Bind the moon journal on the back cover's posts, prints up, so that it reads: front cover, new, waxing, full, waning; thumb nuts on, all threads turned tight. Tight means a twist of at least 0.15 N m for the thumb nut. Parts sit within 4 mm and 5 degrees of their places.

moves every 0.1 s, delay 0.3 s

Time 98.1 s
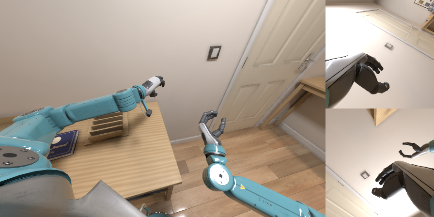C542 R561584327573483566432493573021t515529624i521565626m504565625e602589239 L497579372520573565451565442041t515481624i524425625m506426625e404571309 E528542

R493517515489497528500 L458524532485471495500
R493519515485498526500 L457521530487471495500
R491520513483499525500 L456519527488471495500
R488518510483499524500 L457518523490472494500
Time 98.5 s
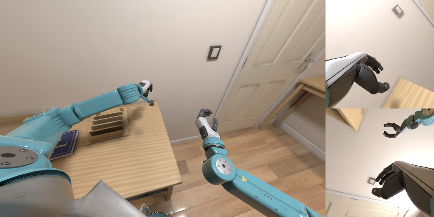C542 R557588332568516572435468569021t515529624i521565626m504565625e599591239 L482592381505588546480547414041t515481624i524425625m506426625e408574310 E528542

R485516508484498523500 L458517519491472494500
R483512505484497522500e495495510 L459516515492473495500e509500506
R481509503485497522500e495494510 L461514511493474496500
R480506501486498521500e494495509 L463513507493475497500
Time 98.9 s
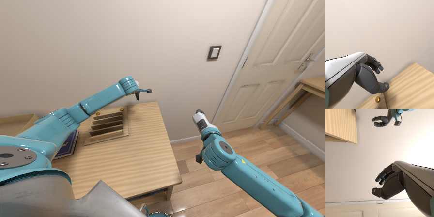C542 R552599338550559563449461577021t515529624i521565626m504565625e596592242 L462602393497596526527526407041t515481624i524425625m506426625e413576312 E528542

R479503500486498520500 L465512504493476497500
R479500498487497519500 L468512501494477497500
R479498497489497519500 L471511498494478497500
R480496496490497518500 L475511496494479497500
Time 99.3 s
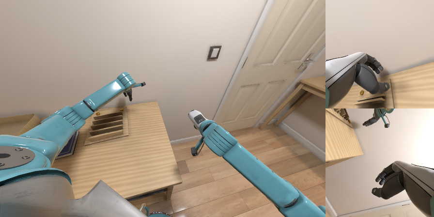C542 R545604339528582550457463583021t515529624i521565626m504565625e593590247 L447608397497599515559514420041t515481624i524425625m506426625e416576315 E528542

R481494496490497516500 L479509495495481498500
R489496498494498510500 L487505496497489499500
hold
hold
